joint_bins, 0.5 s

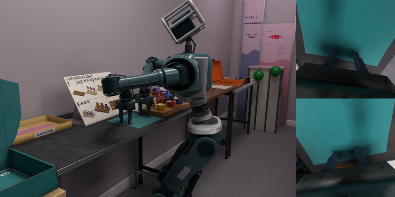R joints 95 37 -114 132 -101 72 27, 298 -115 853, 0 0 -100, 93 -36 0, 51. L joints 82 28 -97 114 -101 83 155, 365 62 853, 0 0 -100, -93 37 0, 50. Torso joints 370. Base. Camera -78 1413 1263, 22 -96 -19, -97 -23 0

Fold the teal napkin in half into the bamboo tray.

130 127 130 129 128 130 130 116 129 129 129 129 130 129 128 114 128 128 128 128
